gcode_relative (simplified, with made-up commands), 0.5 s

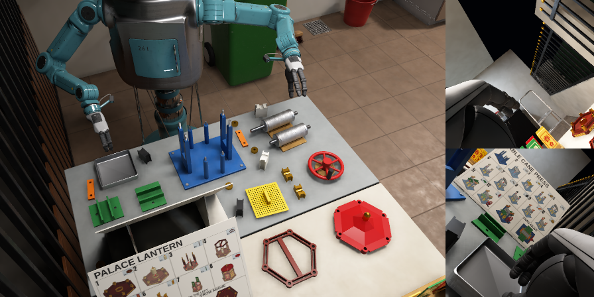R 489 -162 77, 31 14 -94, 86 39 34, 20, tips 15 29 124, 21 63 125, 4 64 125. L 450 544 322, 70 12 -71, -70 -12 -71, 96, tips 15 12 123, 21 -106 124, 4 -106 125. Base. Camera 1484 308 1246, -65 -1 -76, -2 100 0

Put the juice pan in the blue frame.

T1 G91 G1 X-1.8 Y1.2 Z-17.2 A0.0 B0.0 C0.0 S22.9
